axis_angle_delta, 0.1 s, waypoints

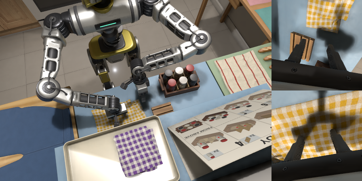R 414 -80 836, 0 0 -100, 5 -100 0, 60. L 382 73 961, 31 0 -95, -95 -1 -31, 51. Base. Camera 713 -22 1849, -38 7 -92, 28 96 -4

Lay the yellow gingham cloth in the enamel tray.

right position: 0.0 0.0 -0.6; rotation: 0.68 -0.72 -0.14 0.3; gripper: 5.2
left rotation: 0.26 -0.96 -0.09 0.2
base: 0.0 0.0 0.0
